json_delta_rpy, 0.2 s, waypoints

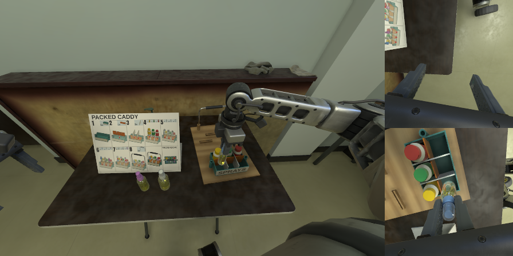R 369 -240 157, 0 0 -100, -98 22 0, 20. L 370 301 241, 0 0 -100, -90 44 0, 75. Base. Head -19 41. Camera 120 -27 526, 71 -25 -66, -33 -95 0

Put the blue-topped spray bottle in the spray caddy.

{"right": {"position": {"x": 0.0, "y": 0.0, "z": -23.0}, "rotation": {"roll": 0.1, "pitch": -0.1, "yaw": 0.0}, "grip": 0.00}, "left": {"position": {"x": 0.0, "y": 0.1, "z": 0.0}}, "base": {"forward": -0.1, "left": 0.0, "turn_left": 0.0}}
